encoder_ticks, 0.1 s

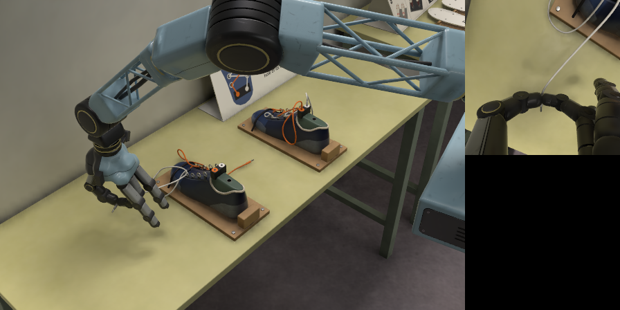R joints -34 71 -30 73 38 44 160, 844 226 90, 4 -4 -100, -97 -25 -3, 0, tips 0 -12 158, 30 103 173, 0 7 160, -30 104 173. Torso joints 693. Base. Camera 60 969 1087, 41 -66 -63, -86 -52 -2
1660,2858,1704,2876,2482,2549,3874,0,0,-12,158,30,103,173,0,7,160,-30,104,173,693,0,0,2048

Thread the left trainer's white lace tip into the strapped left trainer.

1666,2848,1713,2851,2451,2552,3800,0,0,4,147,30,100,174,0,-19,141,-30,103,173,693,0,0,2048
